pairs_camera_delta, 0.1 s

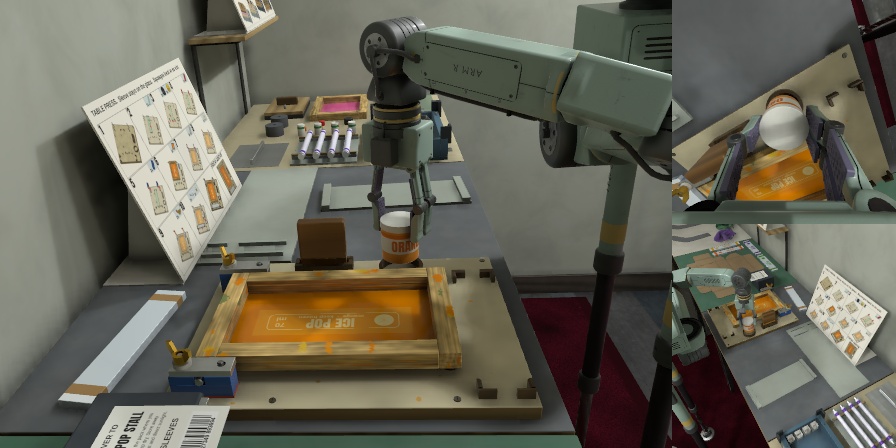R 92 -3 833, 7 91 42, 82 18 -54, 54. Base. Camera 454, -7 -90 -42

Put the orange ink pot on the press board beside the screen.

position x=+0 y=+6 z=+2 rotation rx=+0.1 ry=-0.5 rz=-0.2 grip=-8 | base forward=+0 left=+0 turn_left=+0.0
